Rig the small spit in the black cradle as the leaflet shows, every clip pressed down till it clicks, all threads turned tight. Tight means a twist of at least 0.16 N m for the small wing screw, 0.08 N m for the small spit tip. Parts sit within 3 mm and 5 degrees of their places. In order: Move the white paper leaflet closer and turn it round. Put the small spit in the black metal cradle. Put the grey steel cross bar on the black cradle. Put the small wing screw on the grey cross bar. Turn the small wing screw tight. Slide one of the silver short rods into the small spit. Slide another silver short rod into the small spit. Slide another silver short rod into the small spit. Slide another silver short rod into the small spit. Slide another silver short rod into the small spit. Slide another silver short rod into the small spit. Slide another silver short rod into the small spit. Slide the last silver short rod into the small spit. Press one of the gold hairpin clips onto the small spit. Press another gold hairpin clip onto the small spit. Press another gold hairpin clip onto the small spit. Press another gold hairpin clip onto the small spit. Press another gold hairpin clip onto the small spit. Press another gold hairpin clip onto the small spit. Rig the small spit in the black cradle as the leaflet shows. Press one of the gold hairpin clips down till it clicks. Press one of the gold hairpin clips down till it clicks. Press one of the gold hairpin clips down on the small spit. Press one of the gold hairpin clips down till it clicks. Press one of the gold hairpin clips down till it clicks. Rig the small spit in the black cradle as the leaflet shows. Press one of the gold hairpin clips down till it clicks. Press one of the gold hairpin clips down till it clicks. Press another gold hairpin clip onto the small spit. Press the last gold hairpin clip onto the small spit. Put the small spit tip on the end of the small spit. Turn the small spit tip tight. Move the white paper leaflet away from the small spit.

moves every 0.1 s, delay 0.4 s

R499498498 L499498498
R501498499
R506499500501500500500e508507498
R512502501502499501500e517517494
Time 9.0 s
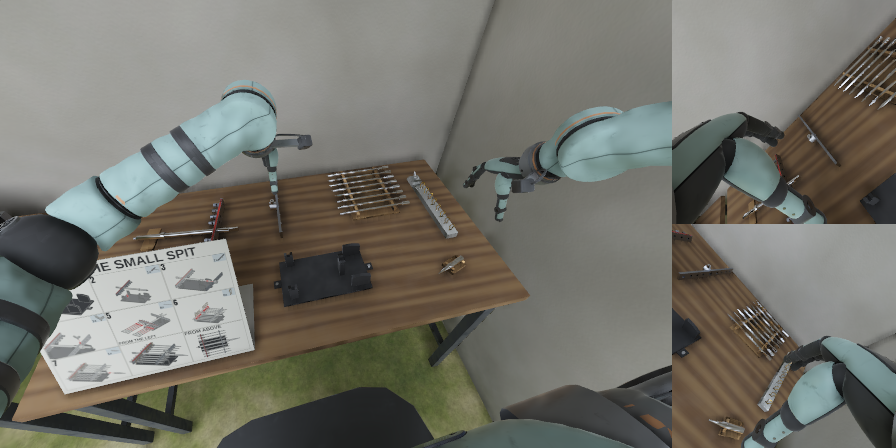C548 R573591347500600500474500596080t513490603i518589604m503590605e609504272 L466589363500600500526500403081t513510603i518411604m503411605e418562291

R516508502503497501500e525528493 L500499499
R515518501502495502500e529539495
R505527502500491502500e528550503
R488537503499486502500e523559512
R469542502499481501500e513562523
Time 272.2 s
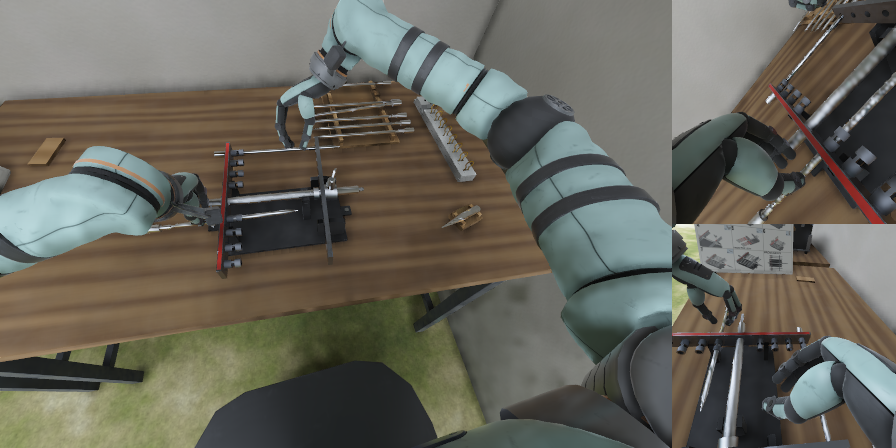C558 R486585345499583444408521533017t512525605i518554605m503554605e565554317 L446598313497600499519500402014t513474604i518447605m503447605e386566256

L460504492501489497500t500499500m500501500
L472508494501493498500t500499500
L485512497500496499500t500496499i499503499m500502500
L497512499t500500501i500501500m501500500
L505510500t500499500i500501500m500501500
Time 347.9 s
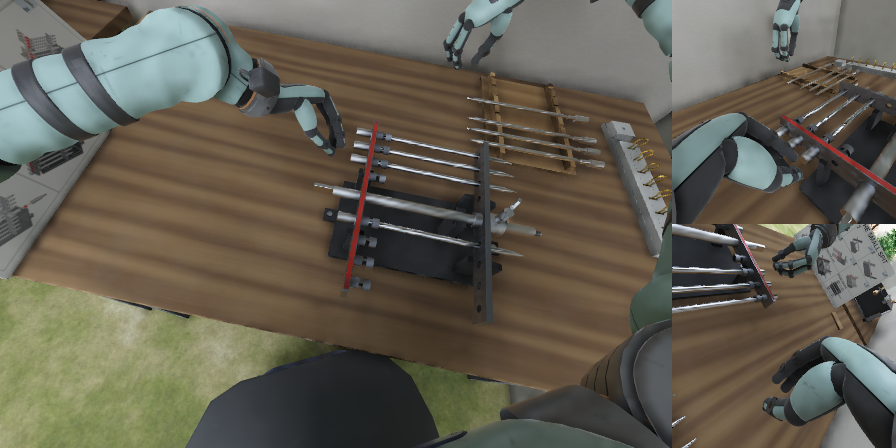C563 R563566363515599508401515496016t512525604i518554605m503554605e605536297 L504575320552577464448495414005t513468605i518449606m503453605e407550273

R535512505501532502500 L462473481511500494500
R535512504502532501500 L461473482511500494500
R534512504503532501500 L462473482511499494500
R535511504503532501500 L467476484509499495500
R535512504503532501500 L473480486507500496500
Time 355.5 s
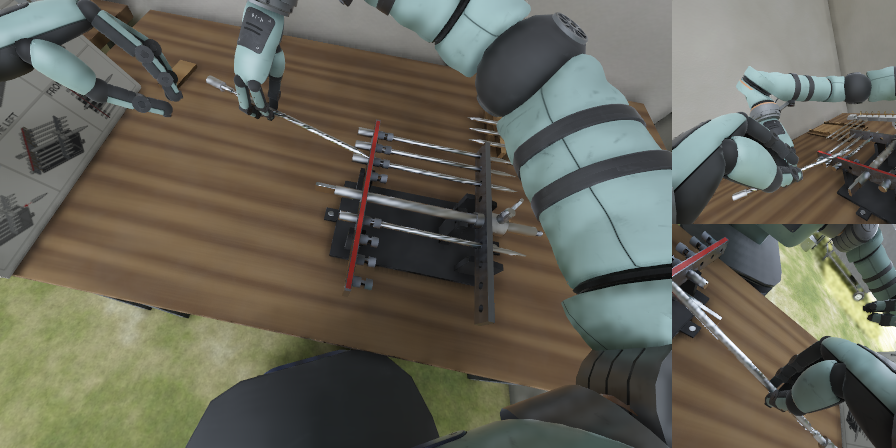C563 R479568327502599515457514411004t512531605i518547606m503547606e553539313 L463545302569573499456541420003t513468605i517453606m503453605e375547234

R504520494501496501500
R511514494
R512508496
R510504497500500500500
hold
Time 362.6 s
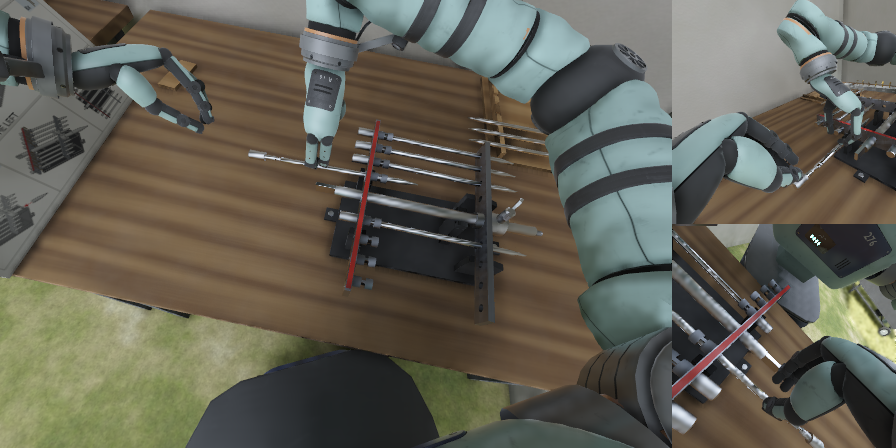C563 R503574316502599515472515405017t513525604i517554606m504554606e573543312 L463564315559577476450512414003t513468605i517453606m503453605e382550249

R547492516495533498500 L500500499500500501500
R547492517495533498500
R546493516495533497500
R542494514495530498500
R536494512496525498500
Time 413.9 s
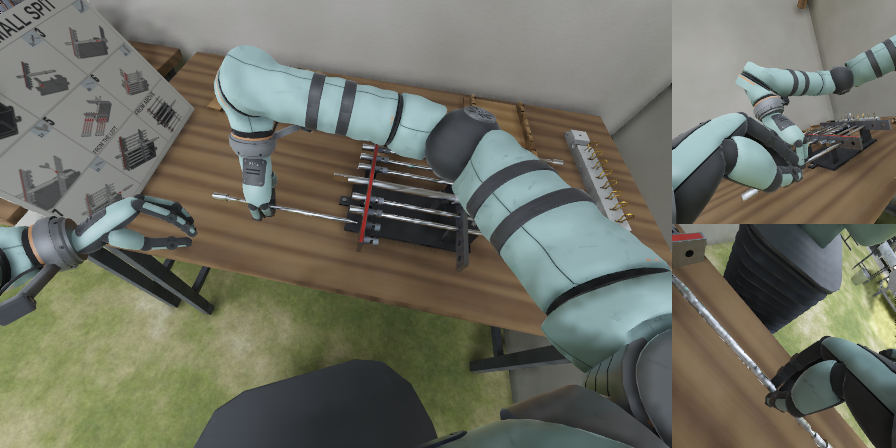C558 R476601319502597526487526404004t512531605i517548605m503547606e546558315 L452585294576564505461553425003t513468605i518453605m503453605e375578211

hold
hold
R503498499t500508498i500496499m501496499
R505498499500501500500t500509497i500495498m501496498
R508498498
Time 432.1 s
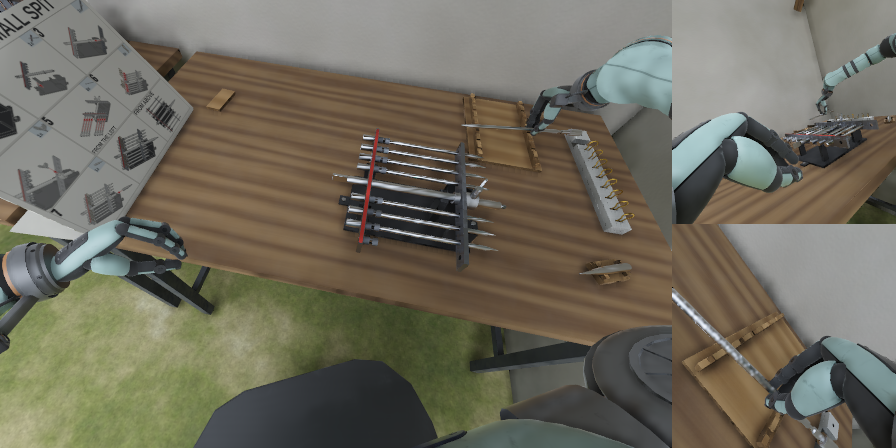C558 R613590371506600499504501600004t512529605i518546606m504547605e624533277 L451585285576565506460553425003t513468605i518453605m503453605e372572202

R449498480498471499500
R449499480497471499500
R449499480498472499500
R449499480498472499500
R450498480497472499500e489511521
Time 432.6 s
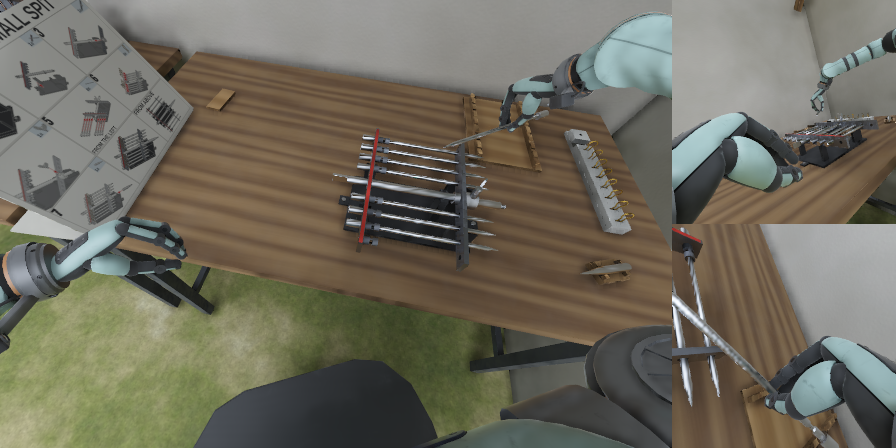C558 R589584362509600499459504591004t512529605i518546606m504547605e624530275 L451585285576565506460553425003t513468605i518453605m503453605e372572202

R450498480497472499500
R450498480498471499500
R450499480499471499500
R450498480499472499500
R450498480500472498500
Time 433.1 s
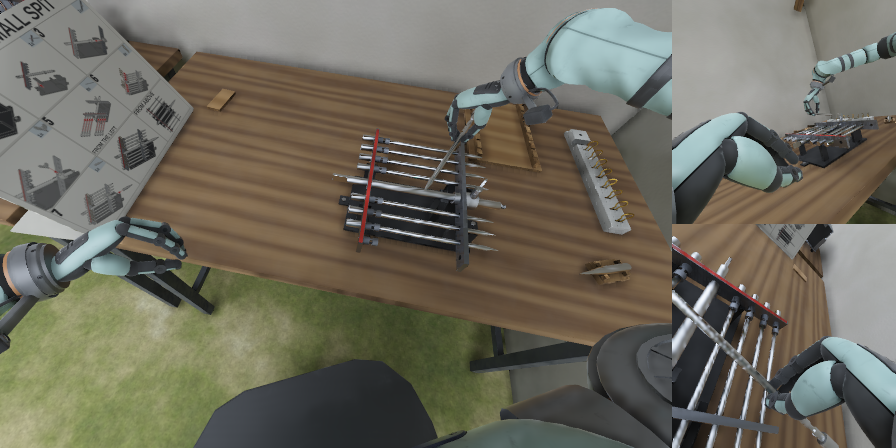C558 R562585352512599501418510556004t512529605i518546606m504547605e621535282 L451585285576565506460553425003t513468605i518453605m503453605e372572202

R451498480501472498500
R452499480501472498500
R452499480501471498500
R452498480501471498500t502506498m500498499
R452498480501472498500
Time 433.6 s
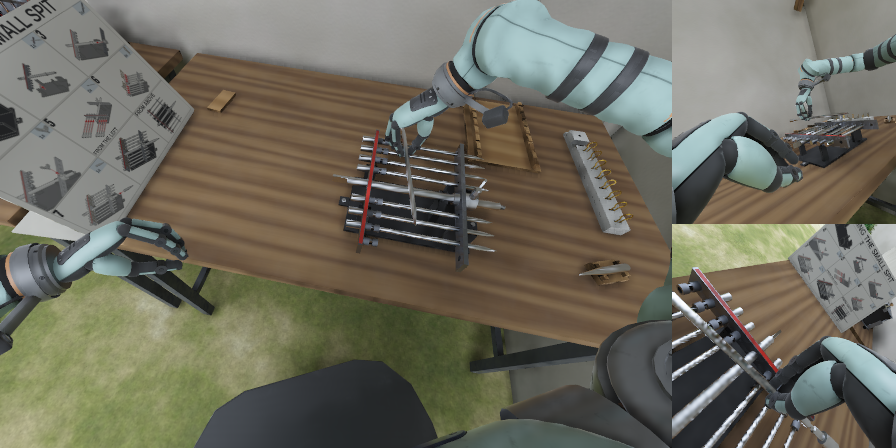C558 R534585341514599506401514505004t512529605i518546606m504547606e609543297 L451586285576565506460553425003t513468605i518453605m503453605e372572202

R452498479501472498500
R453498479502472498500
R453498480502472499500
R453498480501471499500
R455500480501472498500
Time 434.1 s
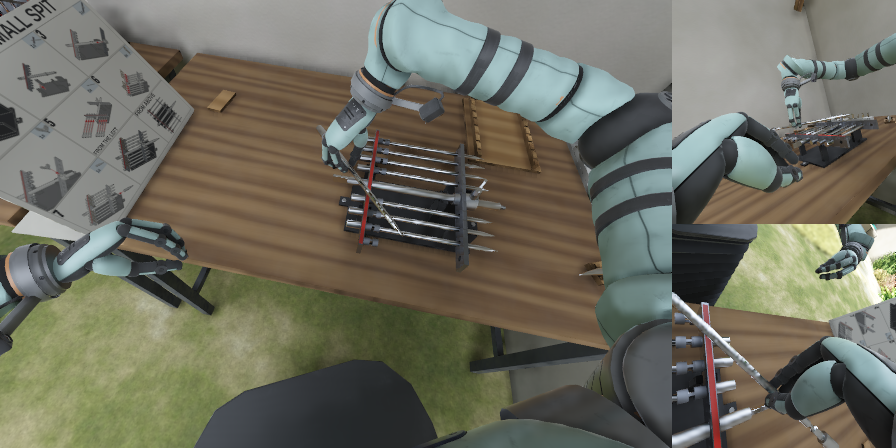C558 R507585331513598516414519452004t512529604i518546606m504547605e587548312 L451586285576565506460553425003t513468605i518453605m503453605e373572202

R457502481502474498500
R462509484502478499500
R469516486501483500500
R481521489501489500500
R493524492501493501500
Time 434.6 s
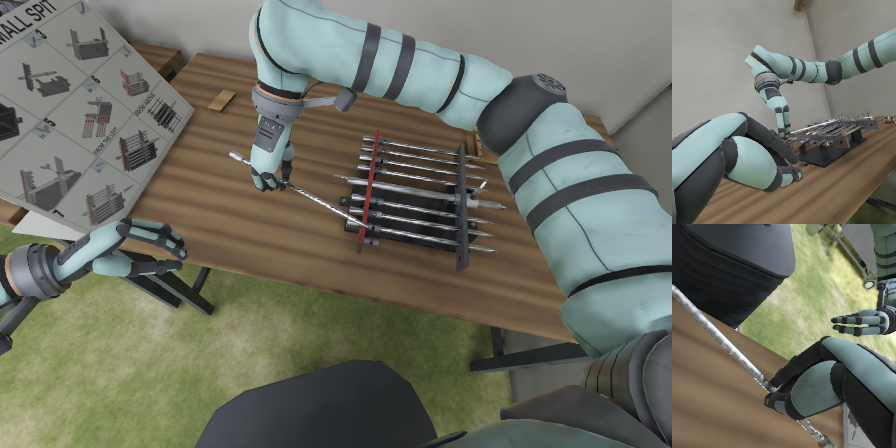C558 R480586320506597523453524415004t513530604i518546606m504547605e556548317 L451586285576565506460553425003t513468605i518453605m503453605e373572202

R504521494501496501500
R511516494501498500500
R512509496
R509504497t500505498
R506501498
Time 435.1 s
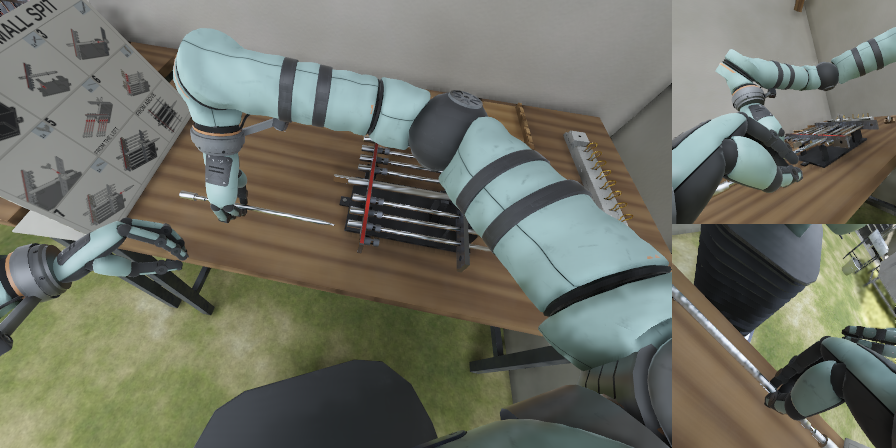C558 R465596313500596526481526405004t513530604i518546606m504547605e538554314 L451586285576565506460553425003t513468605i518453605m503453605e373572203

hold
hold
hold
hold
hold
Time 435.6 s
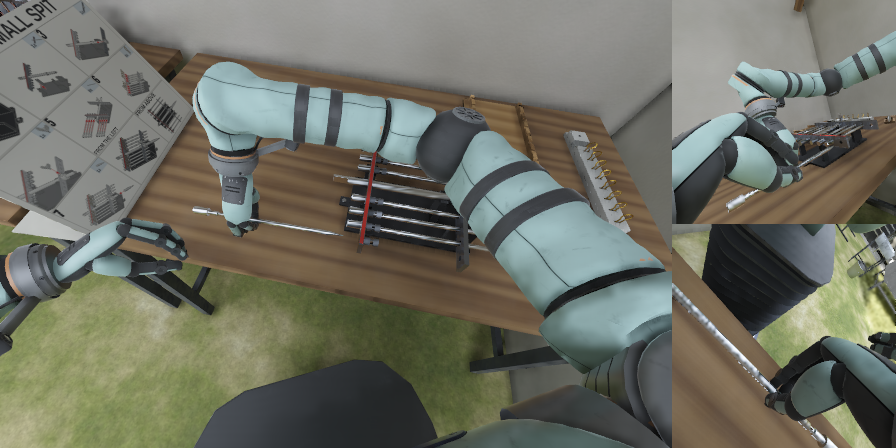C558 R469601312500596527483527405004t512529604i518546606m504547605e542558314 L451586285576565506460553425003t513468605i518453605m503453605e373572202

R502498500
hold
hold
R502498499
hold
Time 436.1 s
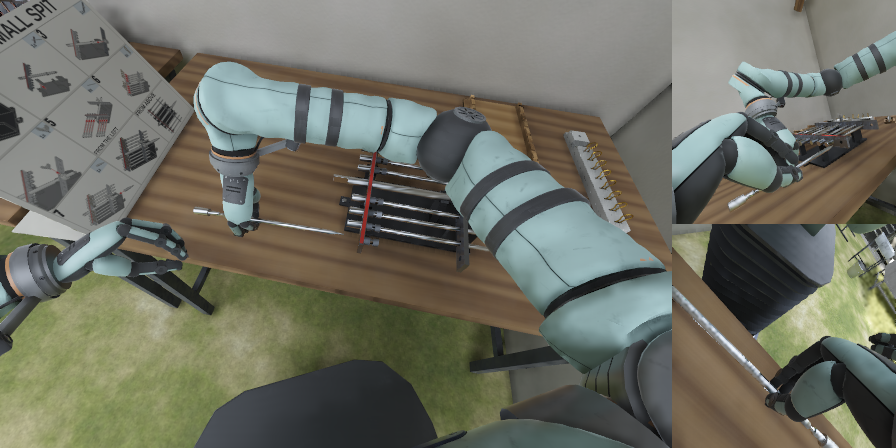C558 R469601312500596527483527405004t512529604i518546606m504547605e542558314 L451586285576565506460553425003t513468605i518453605m503453605e373572202

R502498499
R505498498
R509498497500501501500
R511498497500502501500
R511497497
R507498498499501500500
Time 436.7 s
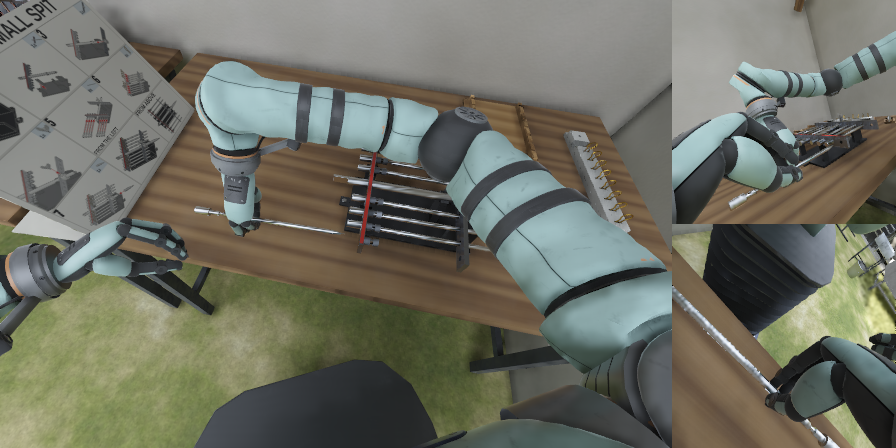C558 R470601312500596527483527405004t512529604i518546606m504547605e543558315 L451586285576565506460553425003t513468605i518453605m503453605e373572202

hold
hold
hold
R503497499
R505497499
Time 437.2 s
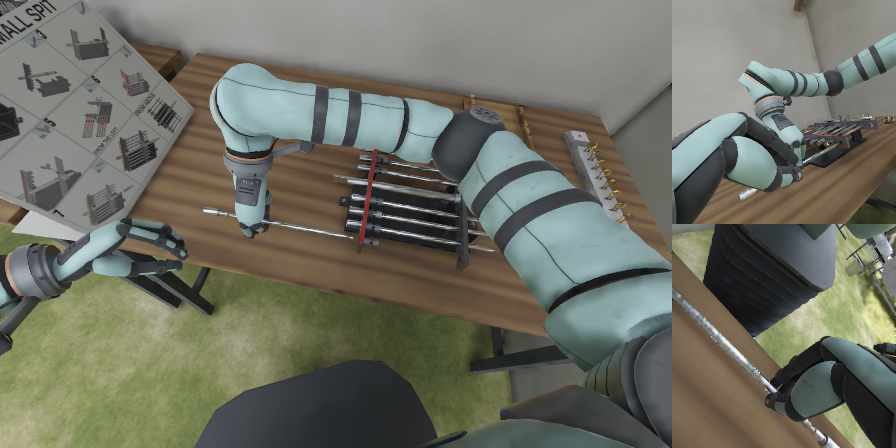C558 R474601311500596527480526406004t512529604i518546606m504547605e548559315 L451586285576565506460553425003t513468605i518453605m503453605e373572202

R506498498
R507498498
R507498499
R505498499
hold
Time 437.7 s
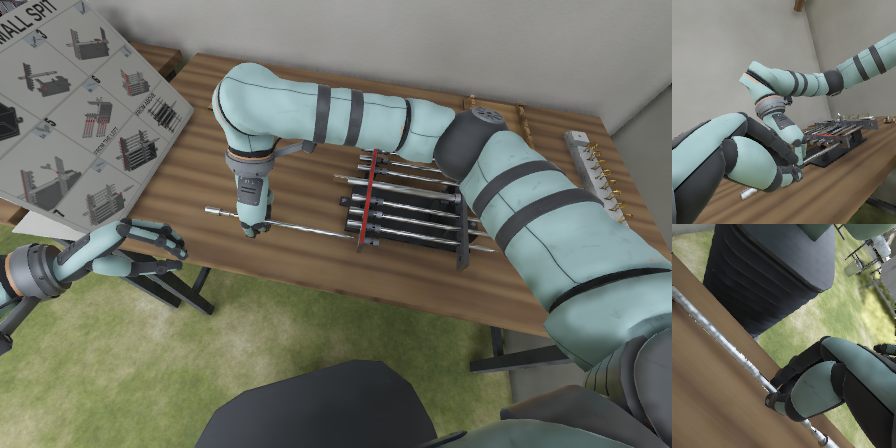C558 R475601311500596526480526405004t512529604i518546606m504547605e549559316 L451586285576565506460553425003t513468605i518453605m503453605e373572202

hold
R503498498t501507499i500495498m500497499
R505498498t501508498i500494498
R509499498
R514499497
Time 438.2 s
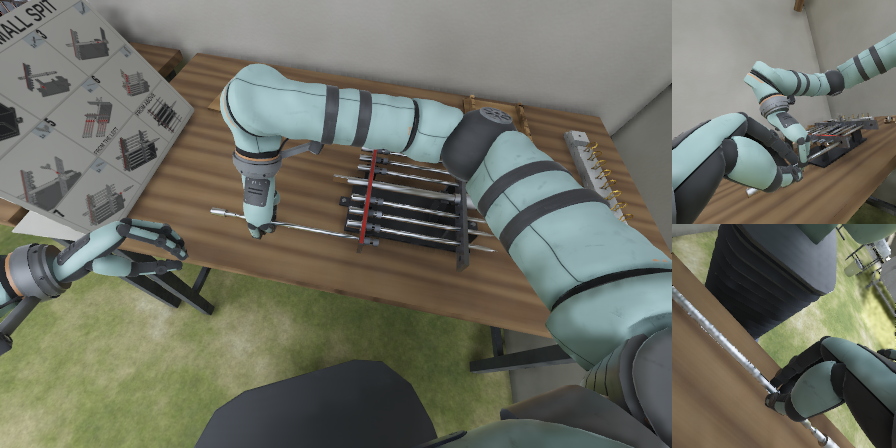C558 R477601311500596526480526405004t512529604i518546606m504547605e551559316 L451586285576565506460553425003t513468605i518453605m503453605e373572202

R519499496
R523498495
R529498494500501500500
R534499493
R537499493
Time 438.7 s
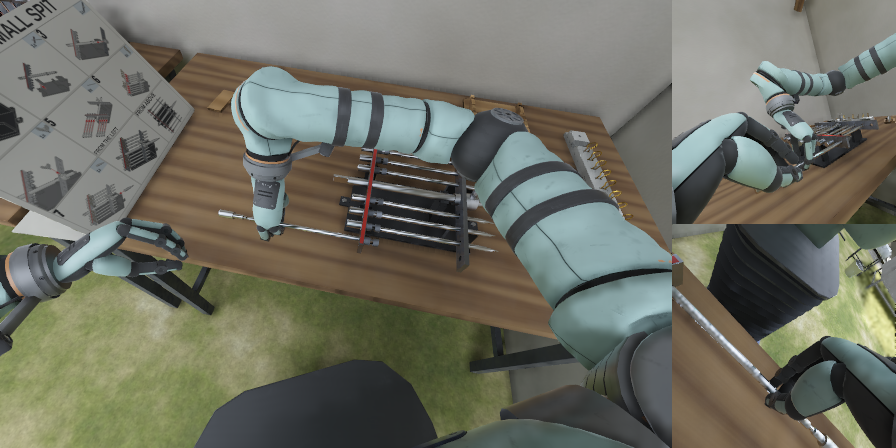C558 R482601310500596526480526405004t512530604i518546606m504547605e555559316 L451586285576565506460553425003t513468605i518453605m503453605e373572202

R538499492
R534498493
R528498494
R518499496
R510499498t501506498i499495498
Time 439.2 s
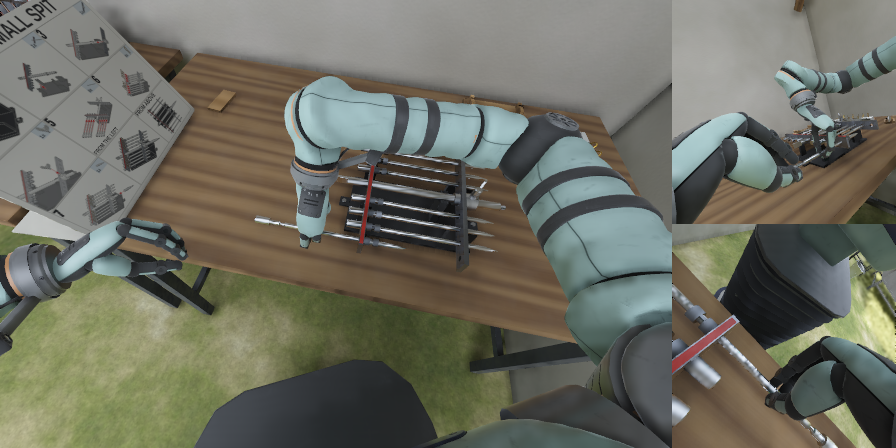C558 R499601307499596527479526406004t512530604i518546606m504547605e571559315 L451586285576565506460553425003t513468605i518453605m503453605e373572202

Rt500502500i500498500m500499500
Rt500499500i500501500m500501500
Rt500499500i500501500m500502500
R501498499t500498500i500502500m500502500
Rt500497500i500502500m500503500
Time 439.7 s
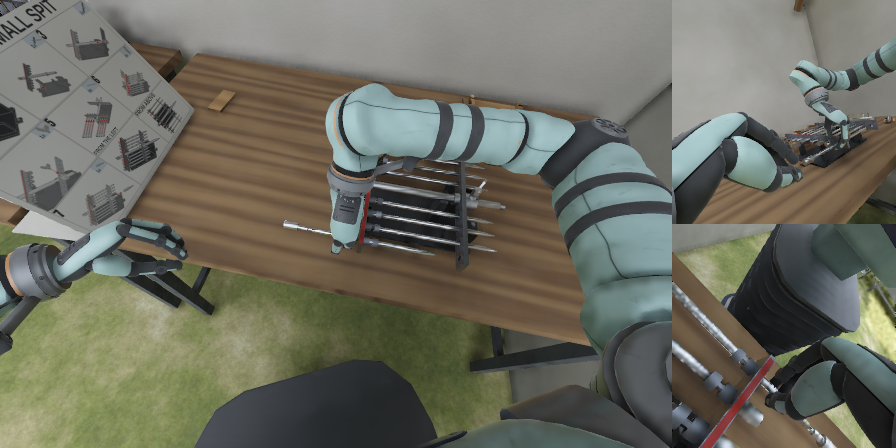C558 R510601305500596527479526406004t512530604i518546606m504547605e583558312 L451586285576565506460553425003t513468605i518453605m503453605e373572203

Rt500495500i500506499m500505500
Rt500497500i500506499
Rt500499500
hold
Ri499500500
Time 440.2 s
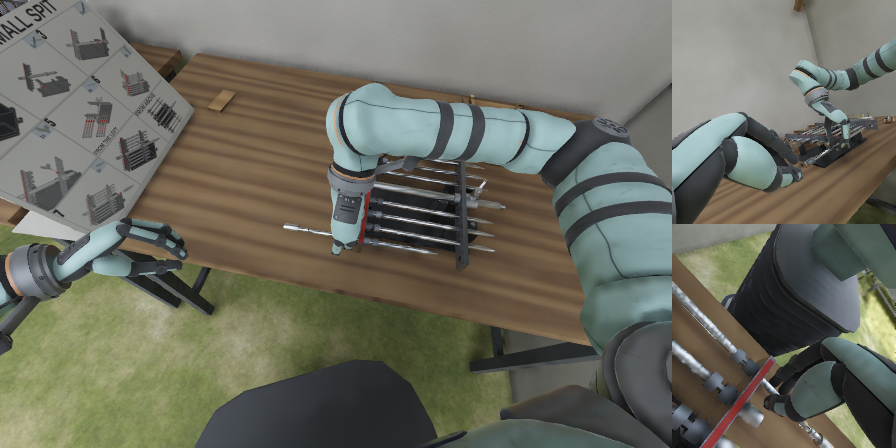C558 R510601305500596526479526406010t512527605i518549606m504550606e584558312 L451586285576565506460553425003t513468605i518453605m503453605e373572203

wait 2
R501497499 L505500504499500501500
R501495498 L510502509498500502500
R501490498 L517504517496500505500
R502486498 L523507525494500508500
R506482502500503500500 L529509531492500510500
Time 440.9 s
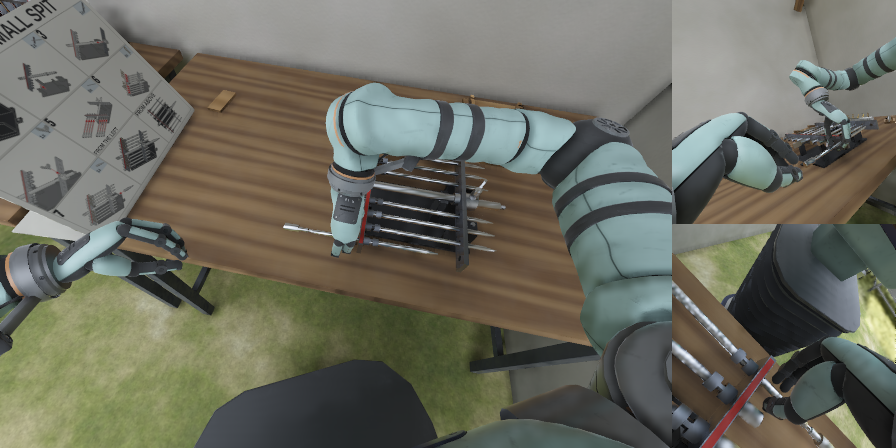C558 R510601305500596526479526406016t512525605i517554605m504554606e584558312 L451586285576565506460553425003t513468605i518453605m503453605e373572203

R510480508500507501500 L532509534492500511500
R517481517500511501500 L531508533493499511500
R524484524499515501500 L527508528493499510500
R528485530499519501500 L519505519495500508500
R530486534499521501500 L512502511498500505500
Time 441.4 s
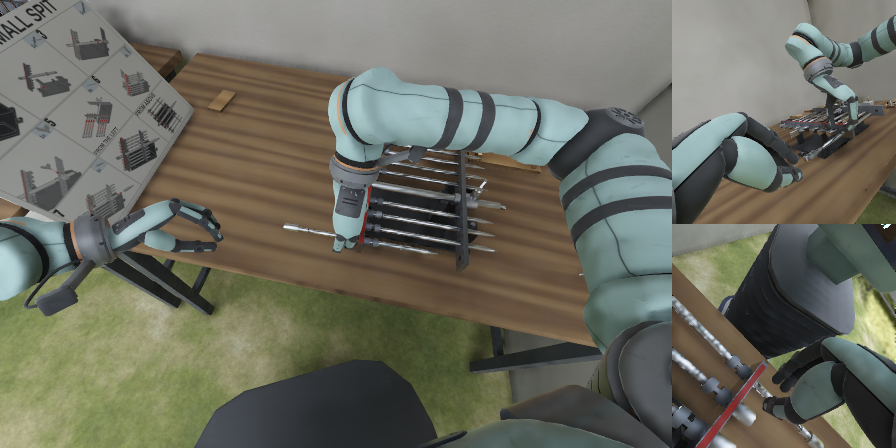C558 R511595305501596527477526406016t512525605i517553605m504554606e585553312 L461590296569573498455541421003t513468605i518453605m503453605e372565225

R530487535499521501500 L505500505499499502500
R530487536499521501500
R530486536499521501500 L500498499
R530487535500521501500
R527489531500519501500
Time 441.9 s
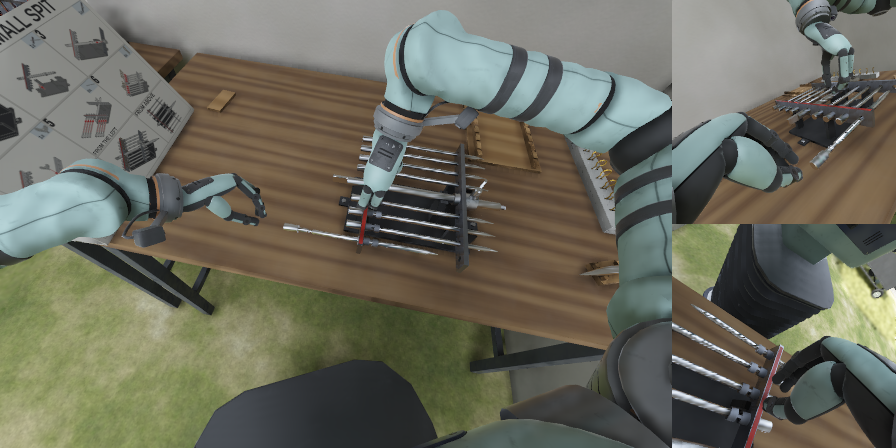C558 R523587319506597524449523417016t512525605i517553605m504554606e598546306 L473595309557582490450525417003t513468605i518453605m503453605e379562247

R522490525500516501500
R515493517500511500500
R509495510500506500500
R504496504501503500500
hold
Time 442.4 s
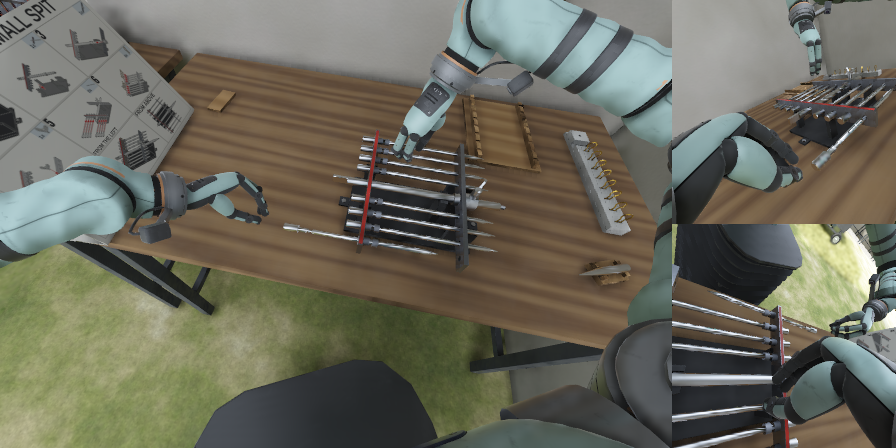C558 R540581339512598518420520443016t512525605i517553605m504554606e606541300 L473595310556582490450524417003t513468605i518453605m503453605e380562248

hold
hold
R499499499
hold
L500500499
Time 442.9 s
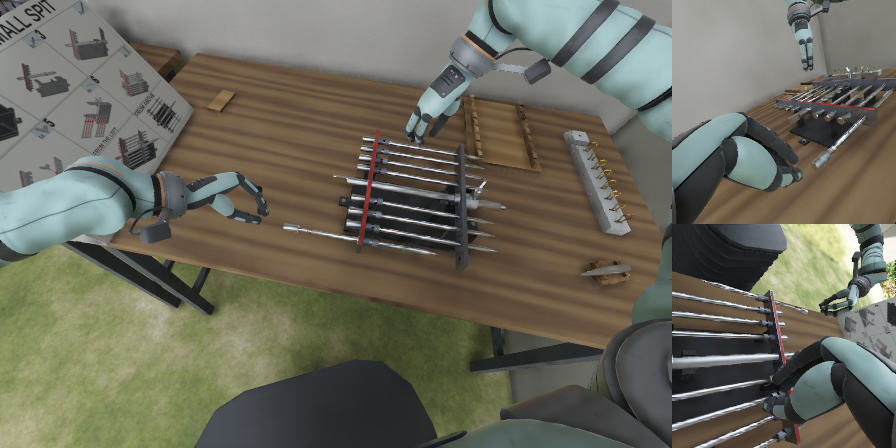C558 R545579345513598516414519453016t512525605i517553605m504554606e607540299 L473595310556582490450524417003t513468605i518453605m503453605e380562248

L501502499
L501505500
L501509500
L503512499
L504514498
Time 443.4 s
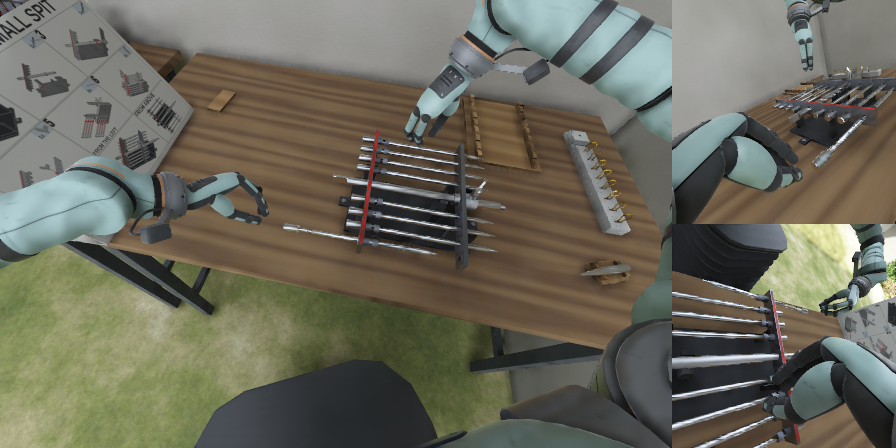C558 R545579345513598516414519453016t512525605i517553605m504554606e607541299 L473595310556582490450524417003t513468605i518453605m503453605e380562248

L506512498
L509508497
L511504497
L514501496
L515499495
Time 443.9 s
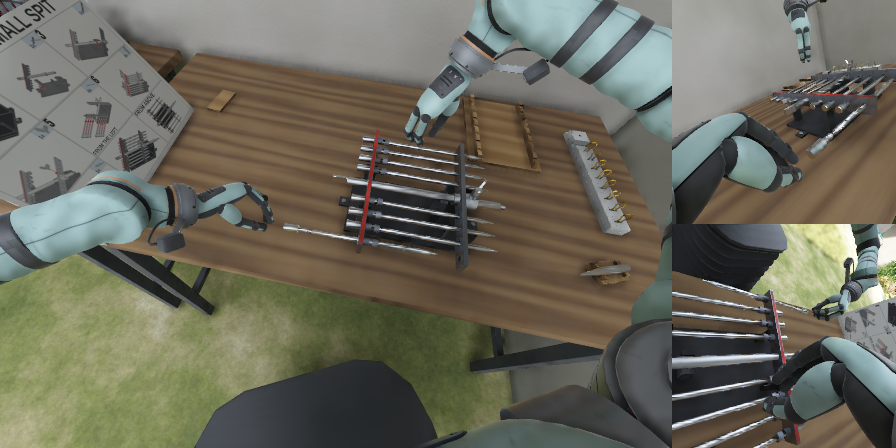C558 R545579345513598516414519453016t512525605i517553605m504554606e607540299 L475602310556582490450524417003t513468605i518453605m503453605e381566248

L515498494
L514498495
L513497495
L510497496i500499500
L508497497
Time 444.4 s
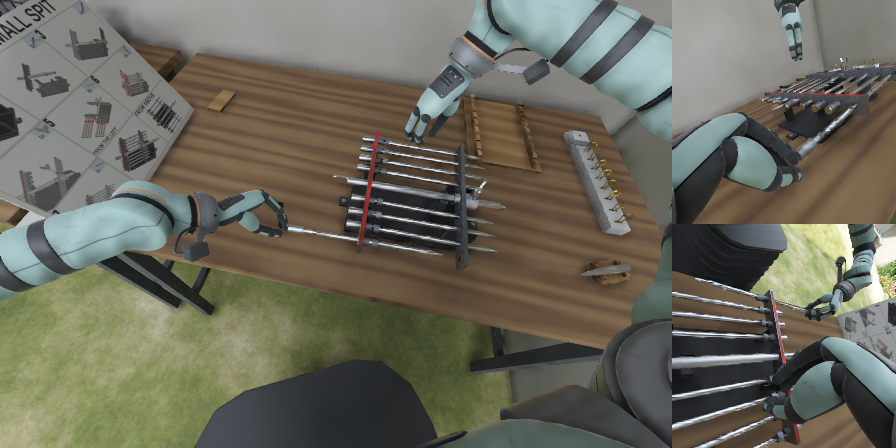C558 R545579345513598516414519453016t512525605i517553605m504554606e607540299 L482604309556582490450524417003t513468605i518454605m503453605e385570251

L505498497
L503498498
Li500499501
hold
hold
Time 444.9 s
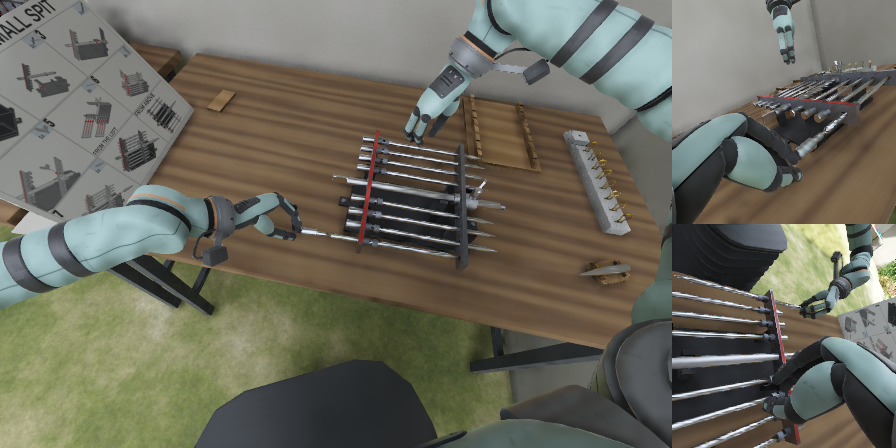C558 R545579345513598516414519453016t512525605i517553605m504554606e607540299 L487603307556582490450524417003t513468605i518454605m503453605e388573254

L499498498
L498498499i500501499
hold
hold
hold
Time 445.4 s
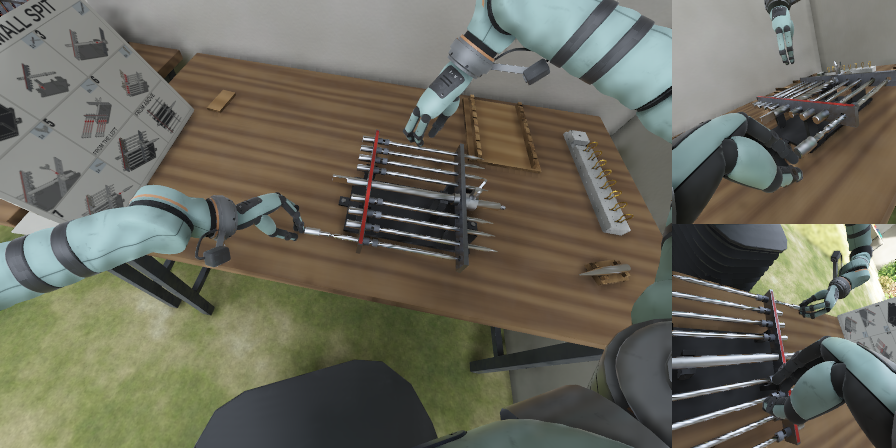C558 R545579345513598516414519453016t512525605i517553605m504554606e607540299 L488603307556582490450524417003t513468605i518452606m503453605e388574254

L501498498
L503498497
L505499497
L507499497
L507498497i500499501
L505498498
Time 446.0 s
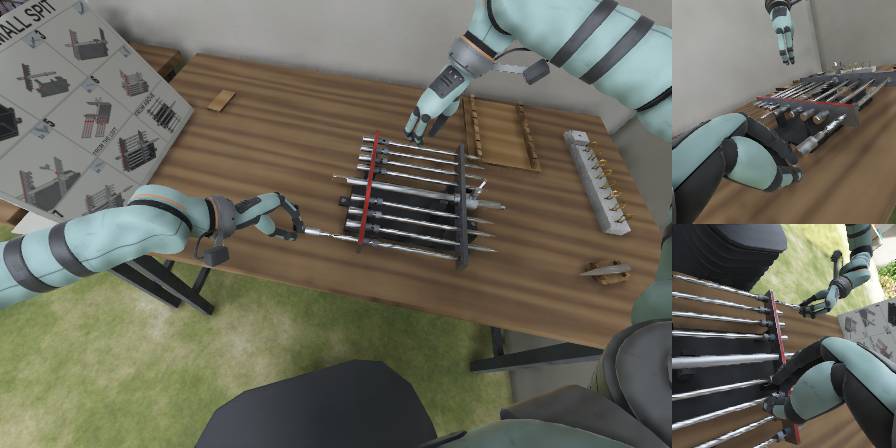C558 R545579345513598516414519453016t512525605i517553605m504554606e607541299 L488603307556582490450524417003t513468605i518453605m503453605e388574254

L503499498
hold
hold
hold
L501498499
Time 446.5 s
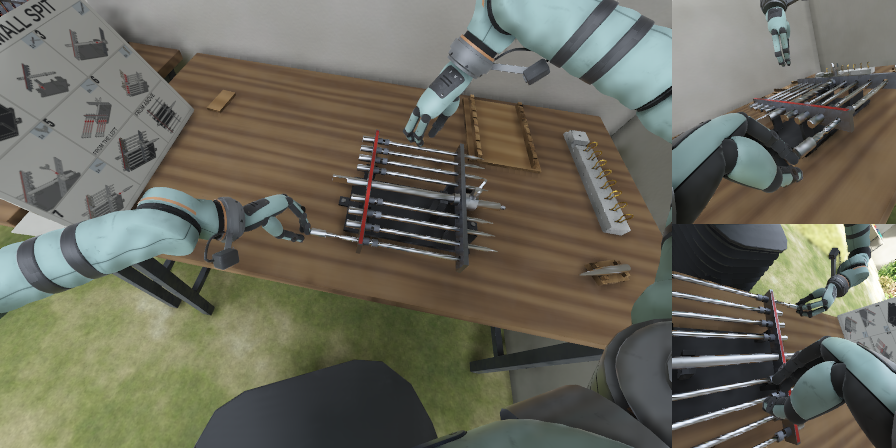C558 R545579345513598516414519453016t512525605i517553605m504554606e607540299 L491603306556582490450524417003t513468605i518453606m503453605e390575255

L503498498
L507499497
L511499497
L515498496
L518498496
L519498495i500500499
L518498495
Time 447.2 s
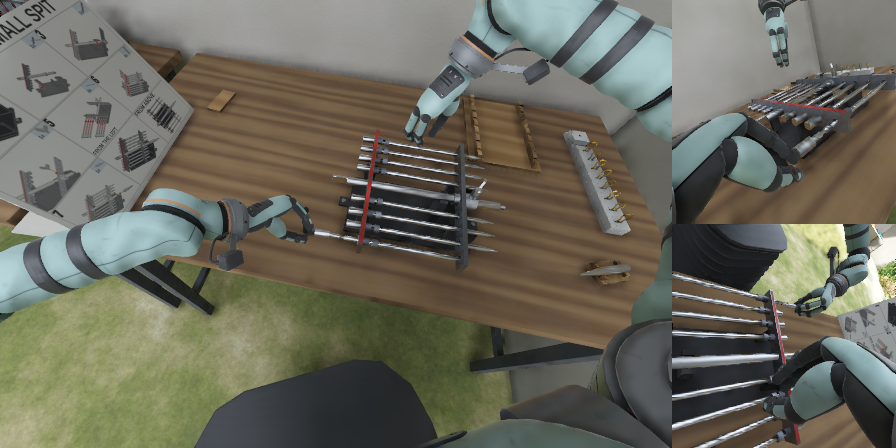C558 R545579345513598516414519453016t512525605i517553605m504554606e607541299 L493603306556582490450524417003t513468605i518453606m503453605e391577256

L515498496
L511498497
L506499497i500499501
L503499498
hold
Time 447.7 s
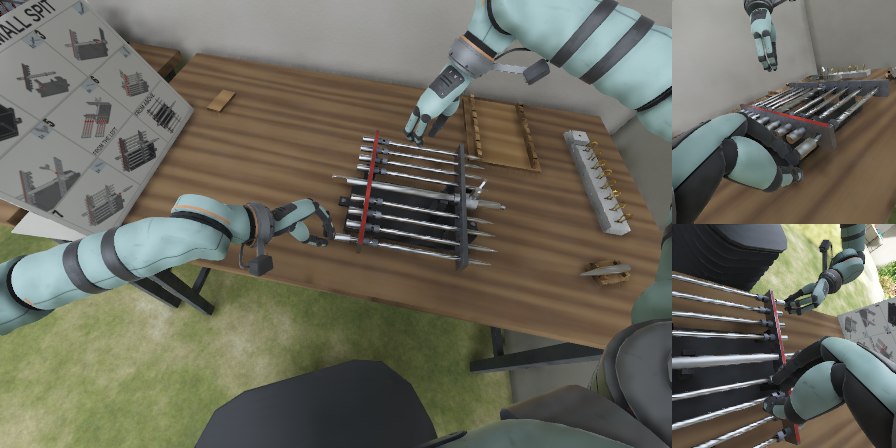C558 R545579345513598516414519453016t512525605i517553605m504554606e607540299 L502603304556582490450524417003t513468605i518454605m503453605e398581260

hold
Li501496501
hold
Rt500501500i500499500m500499500 Li501495502
L500497498
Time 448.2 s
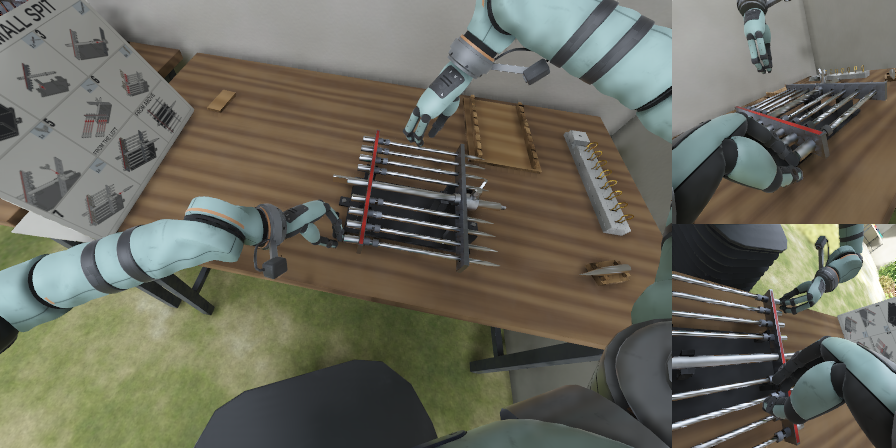C558 R545579344513598516414519453016t512525605i517553605m504554606e607540299 L506603304556582490450524417002t513468605i517455605m503453605e401583261

L497494498i501495502
L495487499i501495502
L494482500
L494483501i500501500
L496487500i499503499
L498492499
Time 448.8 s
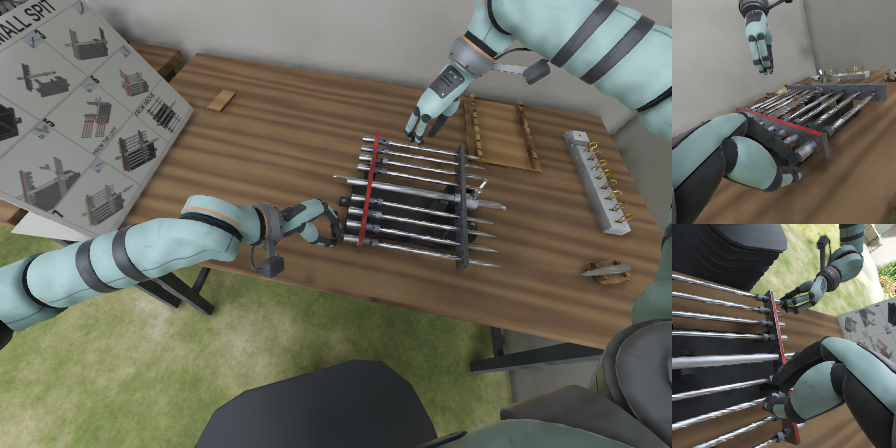C558 R545579344513598516414519453014t512526605i517553605m504553606e607540299 L505601304556582490450524417004t513468605i518452606m503453605e400582261

hold
Li500501499
hold
hold
hold
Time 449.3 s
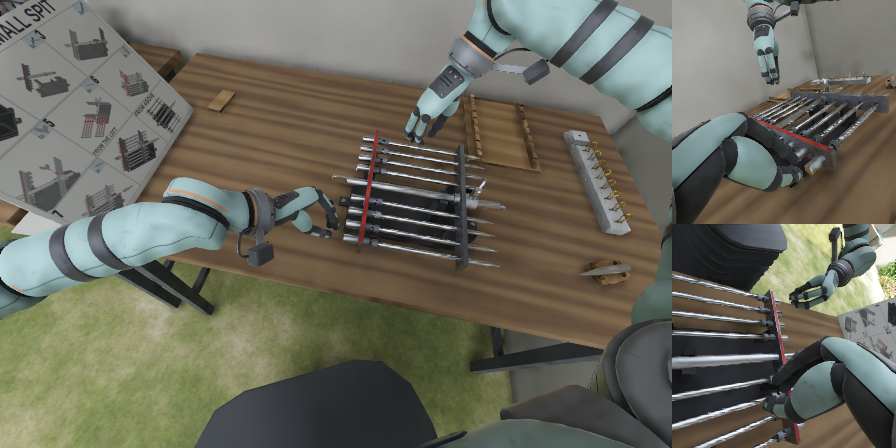C558 R545579345513598516414519453014t512526605i517552605m504553606e607540299 L503595304556582490450524417003t513468605i518452606m503453605e398577263

hold
R498498498
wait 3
R499496499 L499496499
R500489498e497497501 L500489498e499488500
R500481497e496490499 L500481498501501500500e501478497
R500475497e495484499 L500475498e502472494
R499471497501500500500e493481499 L500472497e502470495
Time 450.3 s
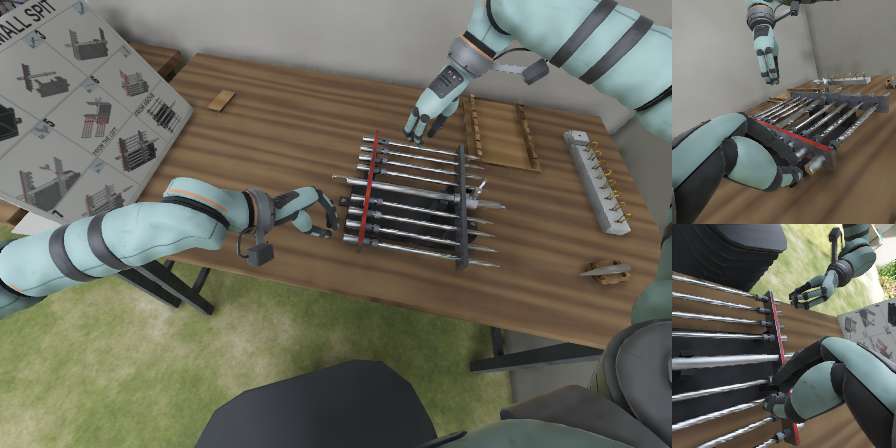C558 R544579344513598516414519453014t512526605i517552605m504553606e607540299 L503595304556582490450524417003t513468605i518453605m503453605e398577263

R499474498e494481499 L499474498e502471495
R499479499e494483499 L499479500e502474494
R499480500e494483499 L499481500e502475494
R499480500e494483499 L500480499e502475495
R499480499e494483499 L499479499e502476495
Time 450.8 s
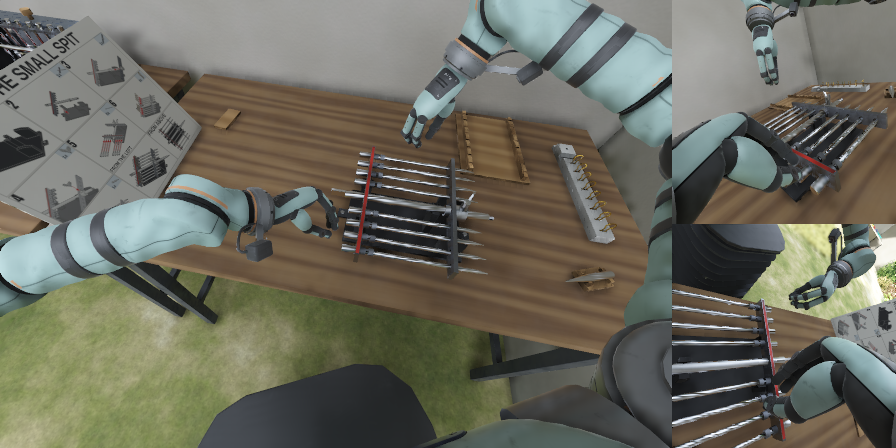C556 R543577349513598517414520453014t512526605i517552605m504553606e604543303 L501594309556582490450525417003t513468605i518453605m503453605e397574266

R499480499e494483499 L499479499e502476495
R500482499e494484499 L499483499e502477495
R499488499499500500500e494488500 L500489499e503482495
R499496500 Le502491497
hold
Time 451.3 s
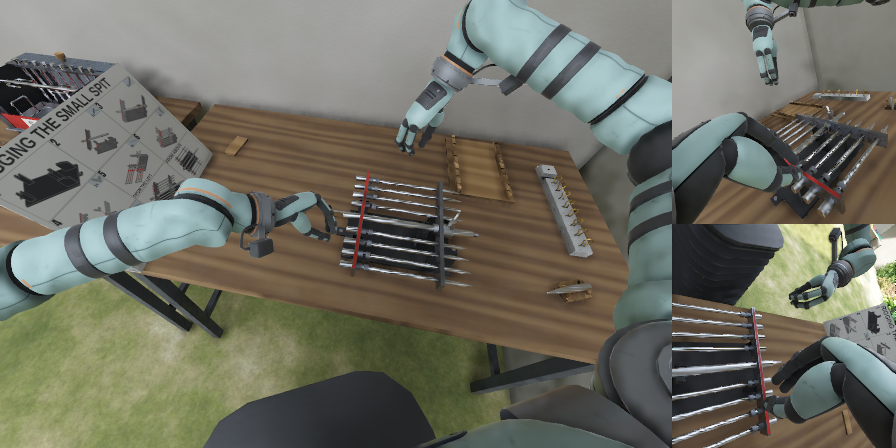C553 R541580356513598517414520452014t512526605i517552605m504553606e600546308 L499596315556582490450525417003t513468605i518453605m503453605e396574269

hold
hold
hold
B500499500
B500492500
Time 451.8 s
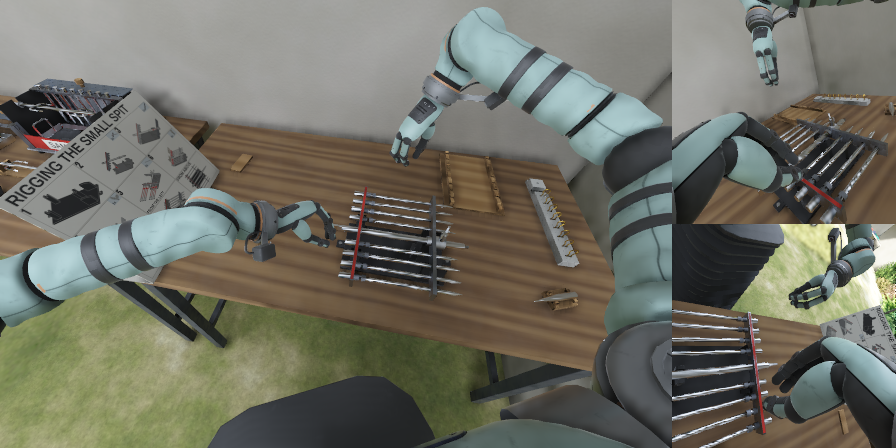C551 R540585360513598516414519452014t512526605i517552605m504553606e597550311 L498601319556582490450525417003t513468605i518453605m503453605e396575271

B500479500
R504499500500500500500 L503499500499500500500 B501464500
B501452501
B502446501
B502444500
